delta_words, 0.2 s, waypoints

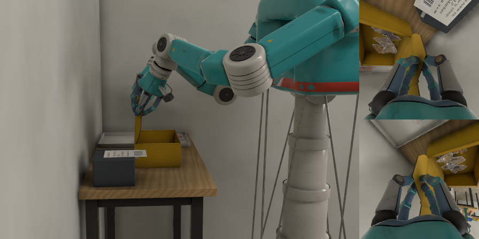R -141 191 1491, -39 86 -33, 40 -16 -90, 15, tips 0 -14 124, 9 0 124, 0 15 123, -8 0 124. L -116 188 1236, -45 85 26, -23 17 -96, 12, tips 0 14 123, 7 0 124, 0 -12 124, -9 0 124. Base. Camera 368, 0 17 99, 100 -1 0

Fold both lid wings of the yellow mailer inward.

R right 5 up 1 near 4 tipnear 1 cw 9 tipright 3 close 15t500518489i475500483m500476485r523500482 L right 5 away 4 tipaway 2 ccw 9 tipright 3 close 12t500481490i477500483m500528483r525500483 B500500500
